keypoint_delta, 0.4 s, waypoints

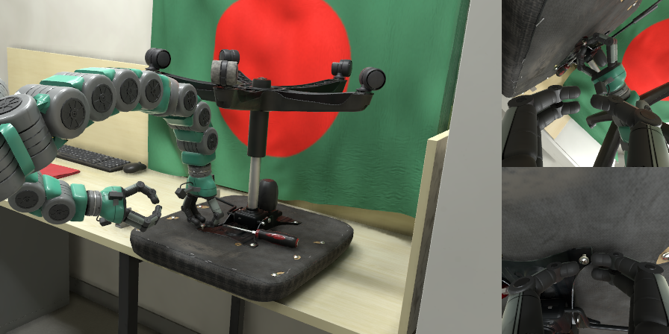R -88 517 1365, 11 99 9, -78 3 62, 15, tips 0 -17 129, 12 15 131, -12 15 131. L -193 434 1261, 89 13 44, -27 -63 73, 12, tips 0 15 129, 12 -14 130, -12 -14 130. Camera 591, 2 25 97, 100 -7 0

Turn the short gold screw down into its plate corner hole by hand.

R495501500499497531500503469t500505500i500496500m500496500 L500500500498497504501503497t500500500i500500500m500500500
